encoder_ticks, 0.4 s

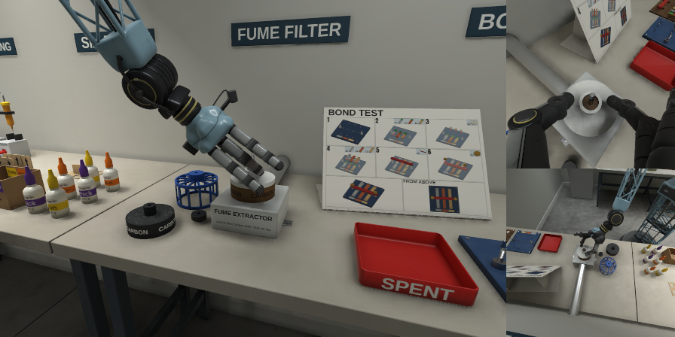R joints 15 55 21 99 31 -23 47, 943 1 148, 73 -3 -68, -2 -100 2, 55, tips 0 -40 176, 30 124 157, 0 38 178, -30 124 157. Torso joints 590. Camera 720 -564 334, 36 88 -31, 93 -38 0
2213,2669,2284,3174,2399,1787,2586,55,0,-40,176,30,124,157,0,38,178,-30,124,157,590

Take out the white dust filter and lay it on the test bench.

2214,2679,2287,3171,2393,1777,2588,55,0,-40,176,30,125,157,0,38,178,-30,124,157,590
